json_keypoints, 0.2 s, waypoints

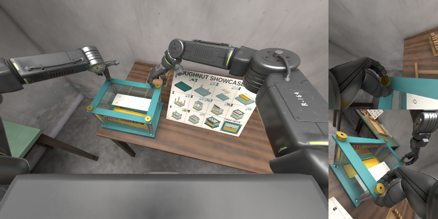R 549 31 209, 0 -2 -100, -9 100 -2, 35, tips 13 15 105, 20 63 105, 5 63 105, -9 34 55, -18 33 48. L 602 294 209, -1 -1 -100, -88 -47 1, 35, tips 13 -16 105, 20 -63 105, 5 -63 105, -8 -34 55, -18 -32 50. Base. Head 0 58. Camera 123 0 669, 52 0 -85, 0 -100 0
{"right": {"points": [548.7, 34.0, 328.7, 551.5, 3.9, 209.3, 546.7, 58.6, 208.1], "thumb": [12.7, 15.4, 104.5], "index": [20.0, 62.9, 105.5], "middle": [5.5, 63.1, 105.4], "ring": [-8.7, 34.0, 55.0], "little": [-18.3, 33.3, 48.1]}, "left": {"points": [602.4, 295.3, 328.6, 577.8, 281.4, 208.8, 625.9, 307.1, 208.3], "thumb": [12.5, -15.7, 104.8], "index": [19.9, -62.6, 105.2], "middle": [4.9, -63.3, 105.2], "ring": [-8.2, -33.6, 55.3], "little": [-18.0, -32.5, 49.6]}, "base": [0.0, 0.0, 0.000], "head": [0.000, 1.018]}

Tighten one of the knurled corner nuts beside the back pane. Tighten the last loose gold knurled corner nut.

{"right": {"points": [547.7, 33.1, 328.6, 561.2, 8.8, 208.7, 533.7, 56.6, 208.6], "thumb": [12.4, 14.6, 104.6], "index": [20.0, 63.1, 105.5], "middle": [5.5, 63.2, 105.0], "ring": [-8.8, 33.6, 54.7], "little": [-18.3, 33.3, 49.1]}, "left": {"points": [602.1, 295.3, 329.3, 579.9, 279.5, 209.3, 624.5, 310.7, 209.3], "thumb": [12.5, -15.5, 104.8], "index": [20.0, -62.5, 105.3], "middle": [4.9, -63.1, 105.2], "ring": [-8.3, -33.6, 54.7], "little": [-17.9, -32.5, 50.3]}, "base": [0.1, -0.1, 0.000]}
